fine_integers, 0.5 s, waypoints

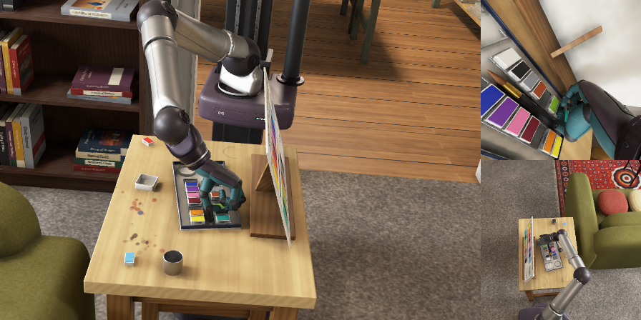R 636 51 11, 33 11 -94, -32 95 0, 0, tips 17 35 103, 19 58 103, 7 44 70, -10 40 62, -21 39 56. Base. Camera 1713 165 818, -85 -7 -52, -13 99 9
63552,5133,1063,-4458,27524,868,46,1692,3536,10307,1898,5784,10339,664,4379,7010,-965,4000,6180,-2053,3904,5621,0,0,0

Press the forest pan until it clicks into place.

63579,4717,2471,-4504,27541,782,741,1798,2986,10733,1794,6385,10765,648,4479,7140,-969,3984,6326,-2080,3950,5871,0,-15,-5
